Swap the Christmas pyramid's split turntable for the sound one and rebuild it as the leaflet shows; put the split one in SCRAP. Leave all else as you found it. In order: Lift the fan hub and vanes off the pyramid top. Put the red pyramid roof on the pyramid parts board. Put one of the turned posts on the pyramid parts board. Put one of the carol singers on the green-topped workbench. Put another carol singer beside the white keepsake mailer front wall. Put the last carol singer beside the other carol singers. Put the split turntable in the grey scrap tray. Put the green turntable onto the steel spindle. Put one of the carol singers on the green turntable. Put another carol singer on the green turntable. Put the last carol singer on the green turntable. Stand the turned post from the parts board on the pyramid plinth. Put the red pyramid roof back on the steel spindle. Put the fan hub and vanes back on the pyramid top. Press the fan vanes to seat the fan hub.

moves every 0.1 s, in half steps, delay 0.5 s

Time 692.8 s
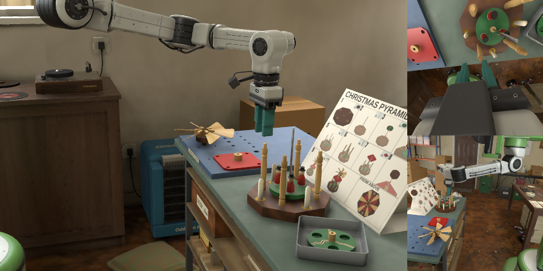C517 R539599570500600500539500408030e479539630

R478560599502484500500e442528528
R477564595502484500500e448528521
R480568586500486500500e455530514
R483570576500488500500e463530508
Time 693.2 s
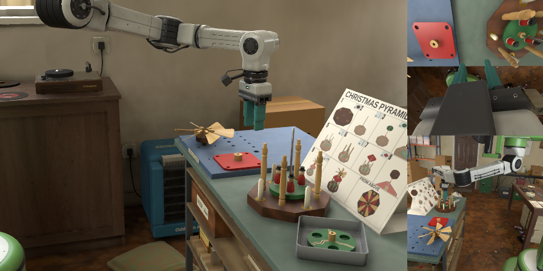C517 R534605593500600499550499413044e465542641

R488562558502490500500
R491546531
R497526512
R500510504
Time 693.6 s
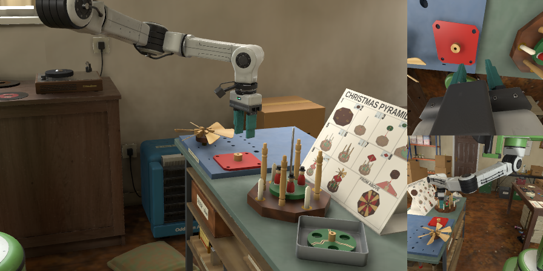C517 R529618613500600500560500420044e453548646

hold
hold
hold
hold
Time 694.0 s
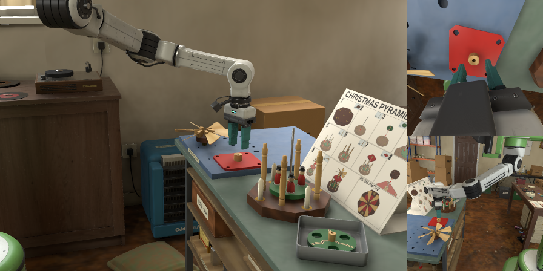C517 R527630623500600500564500423044e450553646

R500516498
R500534498
R498542500
R498538502500500500475
R500524500
